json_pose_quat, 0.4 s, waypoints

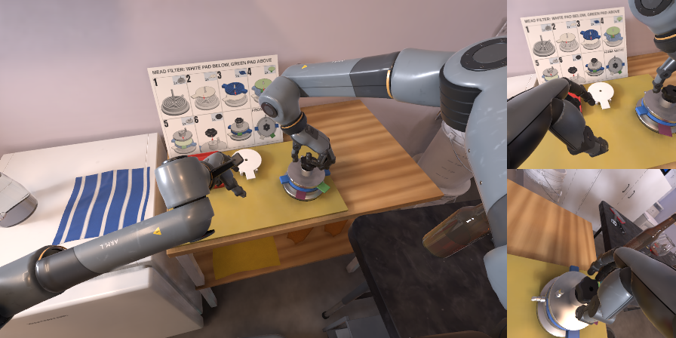R 564 -205 124, 0 1 -100, -33 -94 -1, 58, tips 17 9 124, 27 84 125, 6 83 124, -13 40 66. L 489 5 154, 7 -50 -86, -96 -26 8, 42, tips 17 -6 124, 27 -86 125, 6 -44 75, -13 -40 66. Base. Head -5 50. Camera 127 -6 628, 64 -6 -77, -9 -100 0
{"right": {"position": [0.564, -0.205, 0.124], "rotation": [0.004, -0.986, 0.168, 0.003], "gripper": 0.058, "thumb": [0.017, 0.009, 0.124], "index": [0.027, 0.084, 0.125], "middle": [0.006, 0.083, 0.124], "ring": [-0.013, 0.040, 0.066]}, "left": {"position": [0.489, 0.005, 0.154], "rotation": [0.188, 0.773, -0.577, 0.186], "gripper": 0.042, "thumb": [0.017, -0.006, 0.124], "index": [0.027, -0.086, 0.125], "middle": [0.006, -0.044, 0.075], "ring": [-0.013, -0.040, 0.066]}, "base": [0.000, 0.000, 0.000], "head": [-0.088, 0.873]}

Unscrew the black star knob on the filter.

{"right": {"position": [0.563, -0.206, 0.123], "rotation": [0.001, -0.817, 0.577, 0.003], "middle": [0.006, 0.084, 0.124]}, "left": {"rotation": [0.187, 0.774, -0.576, 0.187], "index": [0.027, -0.086, 0.124]}, "head": [-0.087, 0.871]}
